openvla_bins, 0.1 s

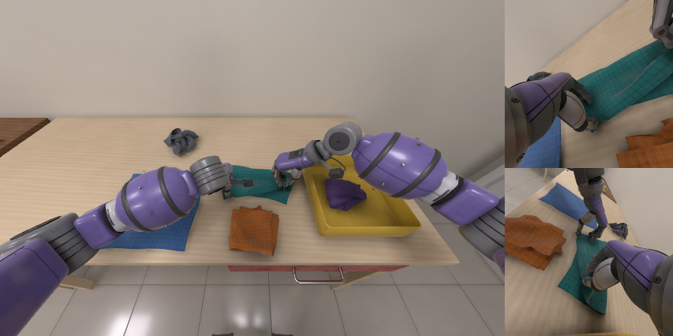R 102 48 541, -1 67 74, -95 -23 20, 0, tips 16 42 123, 21 55 125, 4 56 125, -12 51 121. L -82 68 576, 0 67 74, 7 74 -67, 33, tips 15 -23 124, 21 -71 125, 4 -71 125, -13 -71 121. Base. Head 0 48. Camera 1292, 0 -67 -74

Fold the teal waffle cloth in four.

128 128 128 128 128 128 0 128 128 128 128 128 128 128 128 128 128 128 128 128 129 129 128 128 128 88 128 128 128 128 128 128 128 128 128 128 128 128 128 128 128 128 128
